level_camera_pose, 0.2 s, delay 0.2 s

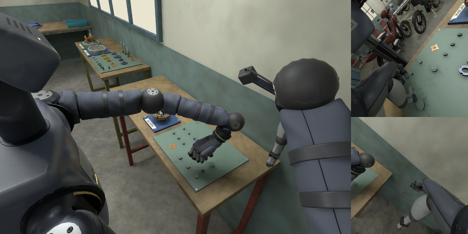R 248 317 302, 0 100 0, 83 0 56, 96, tips 15 -12 123, 21 106 124, 4 106 125, -13 107 122, -28 104 102. L 106 628 550, -1 100 0, 98 1 20, 12, tips 18 -27 106, 18 -66 108, 6 -43 74, -10 -41 66, -21 -39 60. Base. Camera 672, 0 60 80, 100 0 0
R562579326500600500583500556096t500500500i500500500m500500500r500500500l500500500 L527657387499600500598501520012t500500500i500500500m500500500r500500500l500500500 B500500500

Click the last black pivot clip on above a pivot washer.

L531662378500600500600500507013t500499500m500500499
